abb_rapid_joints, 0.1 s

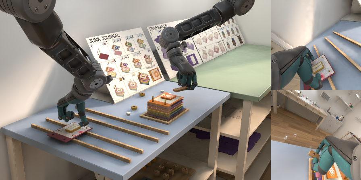R joints 23 47 -83 112 67 -80 -108, 137 -160 81, 0 -1 -100, -99 14 0, 7, tips 18 31 106, 18 62 108, 7 45 63, -10 42 56. L joints -24 61 -50 114 -32 -54 108, 213 306 35, 0 -1 -100, -96 -28 0, 33, tips 16 -13 109, 16 -80 110, 6 -43 74, -10 -40 66. Torso joints 648. Base. Camera -704 787 496, 74 -60 -32, -63 -78 0
T_ROB_R: MoveAbsJ [22.8,46.7,-82.9,112.4,66.9,-80.0,-107.6], vmax, fine, tool0;
T_ROB_R: g_MoveTo 7.2;
T_ROB_R: Set_thumb [17.9,31.0,106.4];
T_ROB_R: Set_index [18.3,61.7,108.3];
T_ROB_R: Set_middle [6.6,44.7,63.1];
T_ROB_R: Set_ring [-9.8,42.3,56.3];
T_ROB_L: MoveAbsJ [-24.4,60.7,-50.3,114.4,-32.3,-54.3,108.1], vmax, fine, tool0;
T_ROB_L: g_MoveTo 33.1;
T_ROB_L: Set_thumb [16.1,-13.4,109.3];
T_ROB_L: Set_index [15.6,-79.7,109.6];
T_ROB_L: Set_middle [6.3,-43.4,74.1];
T_ROB_L: Set_ring [-9.8,-40.4,65.7];
Set_torso [647.8];
Set_base [0.0,0.0,0.0];

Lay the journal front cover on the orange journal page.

T_ROB_R: MoveAbsJ [20.7,46.9,-80.5,114.5,67.1,-75.9,-99.5], vmax, fine, tool0;
T_ROB_R: g_MoveTo 0.0;
T_ROB_R: Set_thumb [17.5,33.9,104.4];
T_ROB_R: Set_index [19.2,55.7,105.8];
T_ROB_R: Set_middle [6.6,44.7,63.0];
T_ROB_R: Set_ring [-9.8,41.5,56.8];
T_ROB_L: MoveAbsJ [-24.7,61.8,-49.7,113.3,-32.9,-52.7,109.4], vmax, fine, tool0;
T_ROB_L: g_MoveTo 33.6;
T_ROB_L: Set_thumb [16.0,-13.4,109.2];
T_ROB_L: Set_middle [6.3,-43.6,73.8];
T_ROB_L: Set_ring [-9.9,-41.2,64.9];
Set_base [0.0,-0.2,0.0];
